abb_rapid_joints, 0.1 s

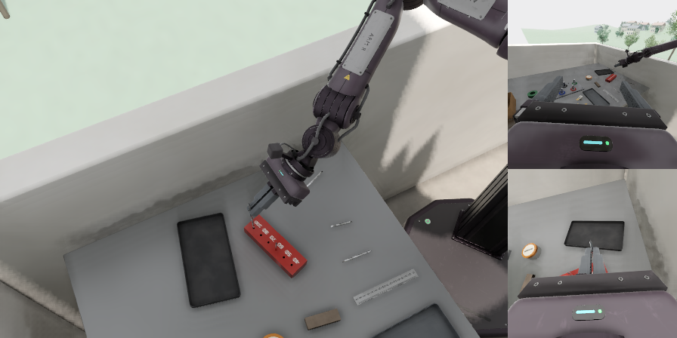R joints 88 107 -117 104 -10 -23 -71, 451 -628 946, 69 -39 -61, -57 -81 -13, 3. L joints 11 39 5 117 -64 20 -130, 476 104 1154, 30 -95 -7, -95 -30 -2, 110. Torso joints 761. Camera 830 -417 1867, -44 -24 -87, -46 89 -1
T_ROB_R: MoveAbsJ [88.0,107.4,-116.9,103.7,-10.0,-22.7,-70.5], vmax, fine, tool0;
T_ROB_R: g_MoveTo 3.0;
T_ROB_L: MoveAbsJ [11.5,38.8,5.2,117.3,-64.0,20.1,-130.0], vmax, fine, tool0;
T_ROB_L: g_MoveTo 110.0;
Set_torso [760.6];

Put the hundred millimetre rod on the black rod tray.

T_ROB_R: MoveAbsJ [94.2,105.3,-119.5,98.3,-15.9,-17.1,-49.5], vmax, fine, tool0;
T_ROB_R: g_MoveTo 0.0;
T_ROB_L: MoveAbsJ [11.6,38.8,5.2,117.3,-64.0,20.1,-129.9], vmax, fine, tool0;
